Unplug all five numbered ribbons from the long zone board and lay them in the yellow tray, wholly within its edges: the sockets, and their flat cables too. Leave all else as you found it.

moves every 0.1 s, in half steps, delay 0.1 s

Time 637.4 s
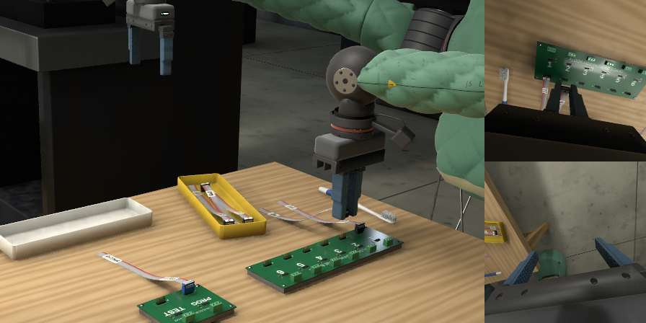C519 R458588648500600500440500580110e496550767 L545618536500600500425500434017e660556483

L491398510500508500500e481460513
L486396514500508500500e472460517
L473400525500512500500
L458412537500514500500
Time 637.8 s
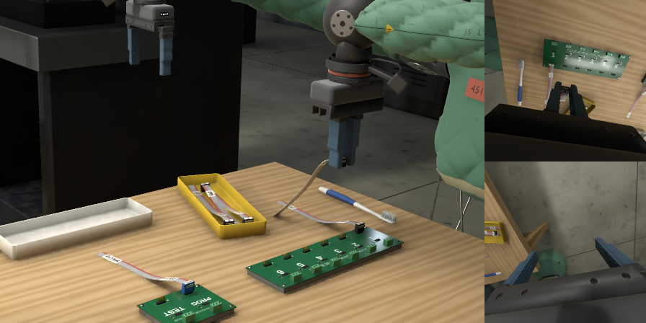C519 R458588648500600500440500580110e496551767 L542597539500600500421500439017e658546486

L444430549500516500500
L432454558500516500500e410478538
L426472564500516500500e402480545
L421478568500516500500
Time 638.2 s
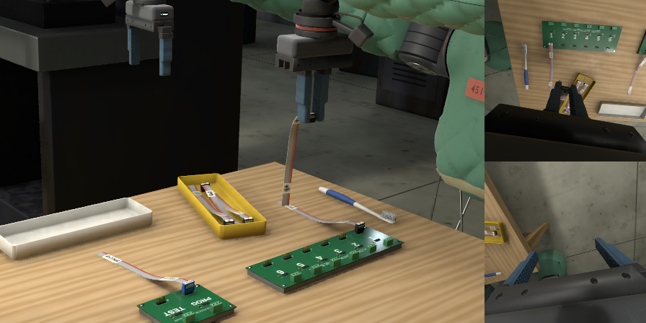C519 R458588648500600500440500580110e496551767 L528584550501600500414501449017e644539492

L423486567501516502500
L423490567501514502500
L426494564499512503500
L434496557499512503500e418500554
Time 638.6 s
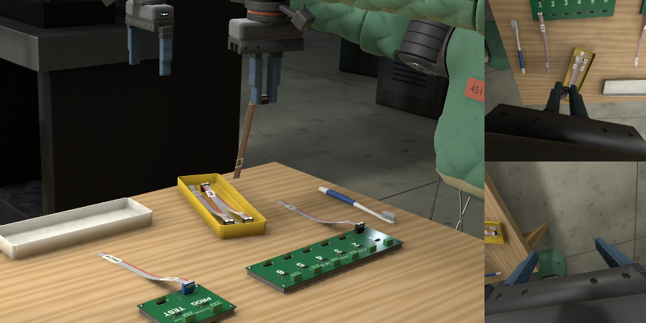C519 R458588648500600500440500580110e496550767 L511582564501600500409501459017e624537502

L447498547501510502500
L464496535501506502500
L481498518501504502500
L494496507
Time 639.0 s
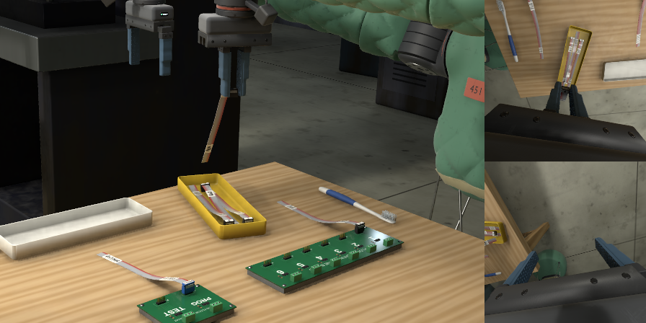C519 R458588648500600500440500580110e496550767 L500582573500600500406500465017e611536511

hold
hold
hold
L504518494
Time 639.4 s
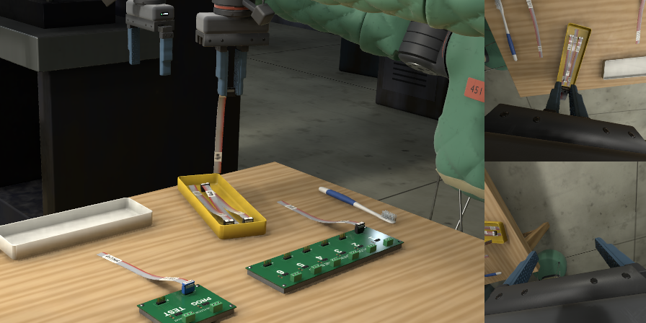C519 R458588648500600500440500580110e496550767 L499582573500600500406500465017e610536512

L508540482
L514558463
L519562448e515542473
L521560437e521540471
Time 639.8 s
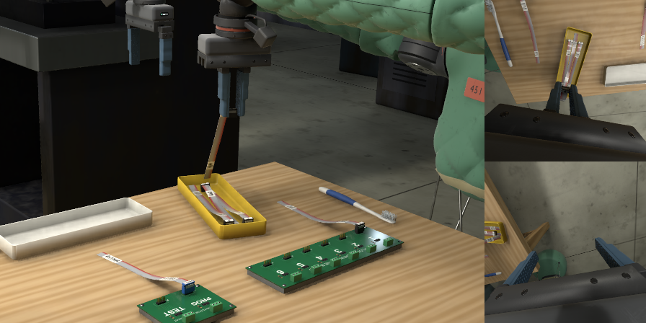C519 R458588648500600500440500580110e496550767 L501592568500600500406500465017e612541509

L524560427e527540469
L522562432e524542472
L520568439
L518574446
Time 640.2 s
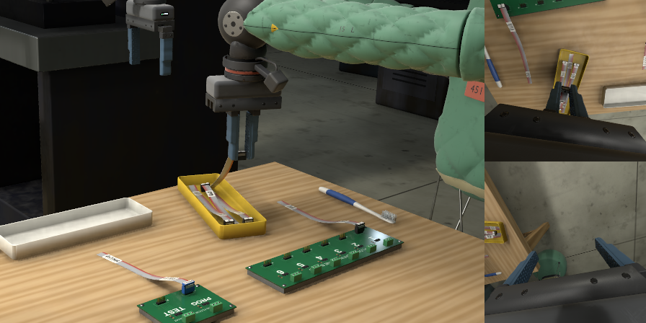C519 R458588648500600500440500580110e496550767 L505606554500600500406500465017e620548501

L516576451
L512568468
L507552485e495530498
L507538495
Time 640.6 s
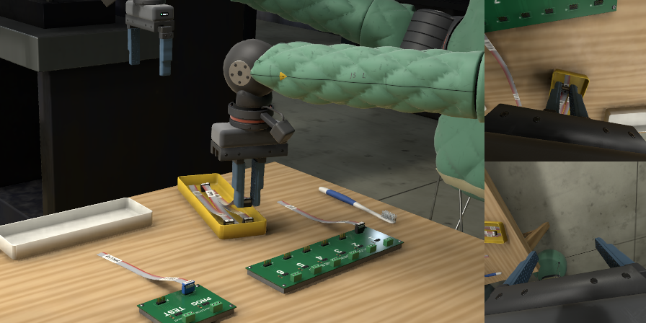C519 R458588647500600500440500580110e496550767 L508622545500600500406500465017e624557496

L506528500
L507524502
L509520501500500500510
L507510502500500500504
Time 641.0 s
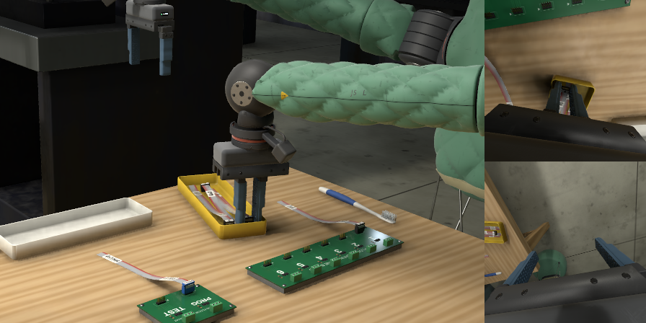C519 R458588648500600500440500580110e496550767 L509628545500600500406500465017e625560495

hold
hold
hold
hold
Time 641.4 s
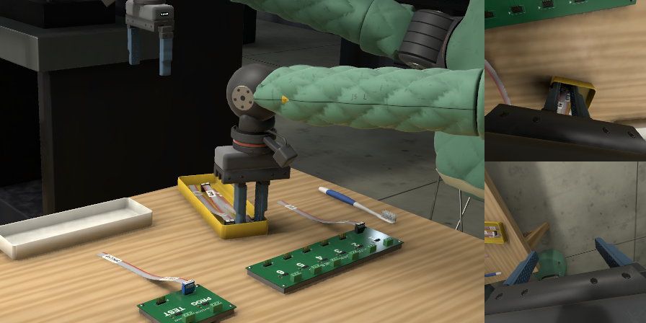C519 R458588648500600500440500580110e496550767 L509629545500600500406500465021e625561495

hold
hold
hold
L504478499
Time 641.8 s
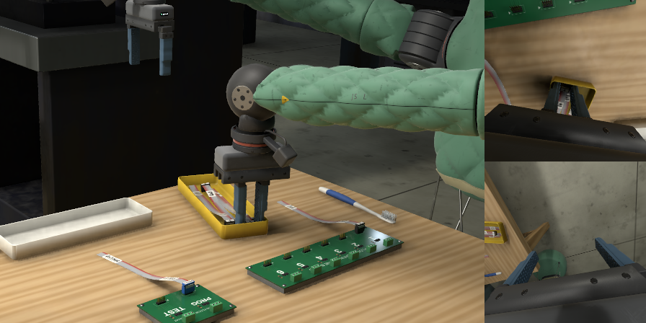C519 R458588648500600500440500580110e496550767 L509629545500600500406500465021e625561495

L506458500
L523442498500494500500e510478498
L544440497500488500509e523470493
L573448494500482500500
